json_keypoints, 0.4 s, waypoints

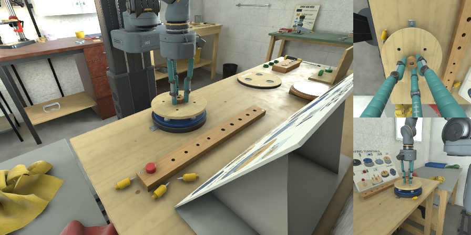R 484 -120 935, 0 0 -100, 74 68 0, 31. Base. Camera 911 -472 1213, -66 52 -54, 63 77 -3
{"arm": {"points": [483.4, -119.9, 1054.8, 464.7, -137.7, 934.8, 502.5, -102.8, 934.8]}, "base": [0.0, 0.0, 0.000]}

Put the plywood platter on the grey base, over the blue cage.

{"arm": {"points": [484.5, -120.3, 1041.9, 459.2, -143.6, 922.0, 510.0, -97.4, 921.9]}}
